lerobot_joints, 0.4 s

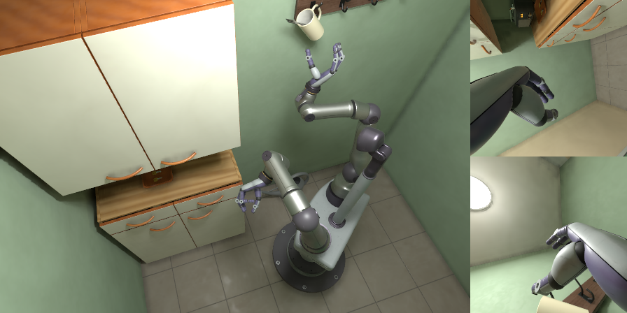R joints -40 8 93 -6 -107 -37, 343 -216 1619, 47 -25 85, -88 -22 43, 92, tips 17 -4 137, 27 105 138, 6 105 138, -17 106 134. L joints -31 6 102 108 -101 -151, 324 318 1134, -39 74 -55, -92 -35 17, 23, tips 17 -32 137, 24 -71 137, 5 -72 138, -11 -30 88. Camera 32 741 2414, 33 -41 -85, -82 -58 -4
{"right_j1.pos": -40.2, "right_j2.pos": 8.2, "right_j3.pos": 92.6, "right_j4.pos": -6.3, "right_j5.pos": -107.2, "right_j6.pos": -37.1, "right_grip.pos": 87, "right_thumb_x.pos": 16.8, "right_thumb_y.pos": -3.5, "right_thumb_z.pos": 136.9, "right_index_x.pos": 27.5, "right_index_y.pos": 105.3, "right_index_z.pos": 137.9, "right_middle_x.pos": 5.5, "right_middle_y.pos": 105.5, "right_middle_z.pos": 138.0, "right_ring_x.pos": -16.8, "right_ring_y.pos": 106.3, "right_ring_z.pos": 134.1, "left_j1.pos": -30.6, "left_j2.pos": 6.1, "left_j3.pos": 101.7, "left_j4.pos": 108.1, "left_j5.pos": -100.7, "left_j6.pos": -151.2, "left_grip.pos": 22, "left_thumb_x.pos": 16.7, "left_thumb_y.pos": -31.7, "left_thumb_z.pos": 136.7, "left_index_x.pos": 24.3, "left_index_y.pos": -71.4, "left_index_z.pos": 137.4, "left_middle_x.pos": 5.5, "left_middle_y.pos": -71.9, "left_middle_z.pos": 138.1, "left_ring_x.pos": -10.9, "left_ring_y.pos": -30.5, "left_ring_z.pos": 87.9}

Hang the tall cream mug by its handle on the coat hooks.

{"done": true}
